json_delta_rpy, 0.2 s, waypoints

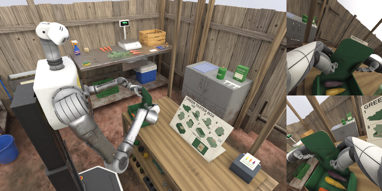R 588 63 1027, -12 88 -47, 99 13 0, 12, tips 17 40 132, 24 70 135, 7 67 134, -12 65 132. L 595 195 1033, 1 -89 -46, -100 0 -1, 1, tips 19 -48 130, 26 -65 134, 6 -65 133, -11 -65 132. Base. Camera 123 -809 1822, 35 74 -57, 90 -43 0

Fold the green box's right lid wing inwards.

{"right": {"position": {"x": -4.1, "y": -5.9, "z": -0.4}, "rotation": {"roll": -0.1, "pitch": 0.1, "yaw": 0.1}, "grip": 0.21, "thumb": {"thumb_x": -1.6, "thumb_y": -9.8, "thumb_z": 0.6}, "index": {"index_x": 0.0, "index_y": 3.1, "index_z": -0.5}, "middle": {"middle_x": -0.5, "middle_y": 4.2, "middle_z": 0.1}, "ring": {"ring_x": 0.0, "ring_y": 6.6, "ring_z": 0.0}}, "left": {"position": {"x": -0.6, "y": -2.9, "z": -6.0}, "rotation": {"roll": 0.2, "pitch": 0.5, "yaw": -0.2}, "grip": 0.00, "thumb": {"thumb_x": 0.1, "thumb_y": -23.5, "thumb_z": -12.3}, "index": {"index_x": -3.8, "index_y": 17.9, "index_z": -7.8}, "middle": {"middle_x": 0.1, "middle_y": 8.3, "middle_z": -3.6}, "ring": {"ring_x": 0.0, "ring_y": 3.7, "ring_z": -1.2}}, "base": {"forward": 0.1, "left": -0.1, "turn_left": 0.0}}
